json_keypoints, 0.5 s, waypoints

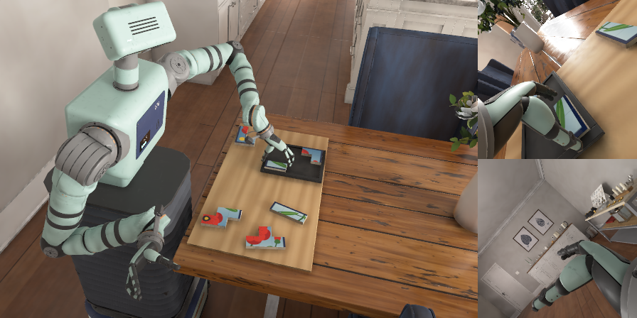R 299 -409 983, 83 -54 13, -54 -84 2, 81, tips 13 -10 103, 18 89 104, 3 90 105. L 452 274 811, 1 0 -100, -100 -1 -1, 81, tips 13 10 103, 18 -89 104, 3 -89 105. Base. Camera 572 -854 1733, -18 76 -63, 97 25 3
{"right": {"points": [198.4, -344.3, 967.2, 325.8, -366.2, 982.3, 271.3, -450.8, 984.0], "thumb": [12.6, -10.3, 103.3], "index": [17.8, 89.0, 104.3], "middle": [3.4, 89.6, 105.3]}, "left": {"points": [451.4, 273.4, 930.7, 402.2, 273.3, 810.2, 502.8, 274.6, 811.1], "thumb": [12.9, 10.1, 103.0], "index": [17.9, -89.4, 103.9], "middle": [3.1, -89.4, 105.1]}, "base": [0.0, 0.0, 0.000]}

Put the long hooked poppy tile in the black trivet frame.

{"right": {"points": [198.5, -344.4, 967.2, 325.9, -366.4, 982.2, 271.4, -450.9, 983.8]}, "left": {"points": [451.4, 276.6, 943.1, 408.4, 276.6, 822.8, 496.0, 277.6, 823.4], "thumb": [12.9, -3.4, 104.0], "index": [17.9, -76.9, 105.0], "middle": [3.1, -80.4, 105.1]}}
